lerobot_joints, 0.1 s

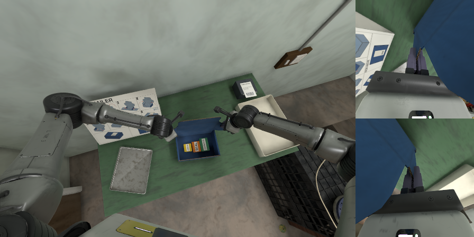R joints 75 39 -112 95 78 -47 -23, 494 -173 187, 4 23 -97, 99 -12 1, 2. L joints 60 35 -101 115 44 -67 47, 395 92 187, 18 -15 -97, -67 -74 -1, 2. Torso joints 540. Base. Head 13 69. Camera 215 13 883, 35 8 -93, 23 -97 0
{"right_j1.pos": 74.8, "right_j2.pos": 39.0, "right_j3.pos": -112.4, "right_j4.pos": 95.4, "right_j5.pos": 78.2, "right_j6.pos": -47.3, "right_j7.pos": -22.7, "right_grip.pos": 2, "left_j1.pos": 60.0, "left_j2.pos": 35.3, "left_j3.pos": -101.2, "left_j4.pos": 114.5, "left_j5.pos": 44.2, "left_j6.pos": -67.2, "left_j7.pos": 47.3, "left_grip.pos": 2, "t1.pos": 540.2, "forward.pos": 0.0, "left.pos": 0.0, "turn_left.pos": 0.0, "pan.pos": 13.2, "tilt.pos": 68.8}

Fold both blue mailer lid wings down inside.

{"right_j1.pos": 72.8, "right_j2.pos": 41.0, "right_j3.pos": -111.2, "right_j4.pos": 100.6, "right_j5.pos": 66.7, "right_j6.pos": -47.2, "right_j7.pos": 2.2, "right_grip.pos": 0, "left_j1.pos": 56.1, "left_j2.pos": 33.0, "left_j3.pos": -98.6, "left_j4.pos": 115.8, "left_j5.pos": 37.7, "left_j6.pos": -74.7, "left_j7.pos": 66.0, "left_grip.pos": 0, "t1.pos": 539.6, "forward.pos": -0.1, "left.pos": -0.1, "turn_left.pos": 0.0, "pan.pos": 13.2, "tilt.pos": 68.8}
